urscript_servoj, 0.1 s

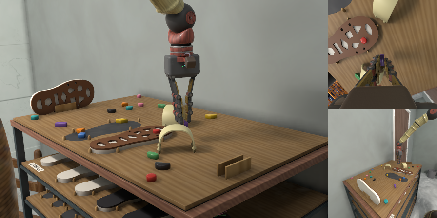R joints 5 30 46 57 0 46 -64, 705 -58 89, 1 -1 -100, 86 -50 1, 12. Torso joints 346. Base. Camera -96 -752 369, 70 67 -24, 69 -72 -3
servoj([0.0862, 0.5211, 0.8108, 0.9938, -0.0054, 0.7986, -1.1242])
rq_move(231)
set_torso([0.346])
set_base([0.000, 0.000, 0.0000])

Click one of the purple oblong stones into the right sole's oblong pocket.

servoj([0.0310, 0.4136, 0.8719, 1.1046, -0.0047, 0.7437, -1.1944])
rq_move(241)
set_base([0.000, 0.000, 0.0001])
